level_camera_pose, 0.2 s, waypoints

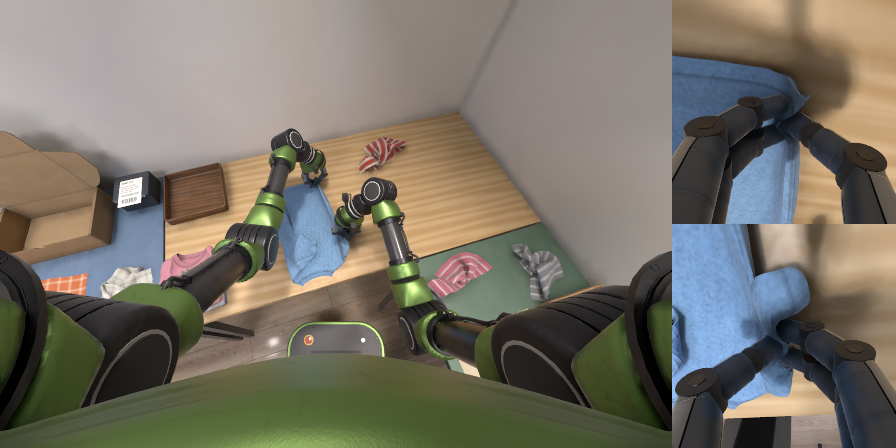R 33 781 359, -6 100 -2, 97 6 24, 0, tips 0 -9 145, 12 2 147, -12 4 146. L -80 792 581, 0 100 0, 94 0 34, 0, tips 0 7 145, 12 -5 146, -12 -4 146. Base. Head 0 63. Camera 829, 0 89 45, 100 0 0
R508695340494600498597506524000t500500500i500500500m500500500 L480698395500600500594500534000t500500500i500500500m500500500 B500500500 E500500

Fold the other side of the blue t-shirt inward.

R505691339492600497596508525000t500528483i500475485m500478487 L476696394500600500594500533000t500470480i500523487m500522488 E502500
